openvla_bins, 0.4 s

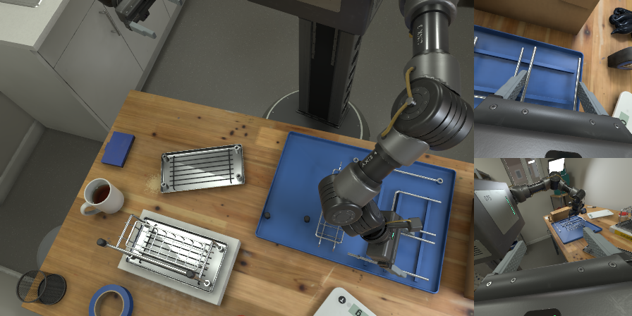R -191 -370 1000, 84 46 -27, -53 81 -25, 110. L 405 229 920, 69 51 51, -35 86 -37, 95. Camera 1028, -15 -41 -90

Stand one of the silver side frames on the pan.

128 128 128 128 128 128 255 56 104 104 88 106 182 197
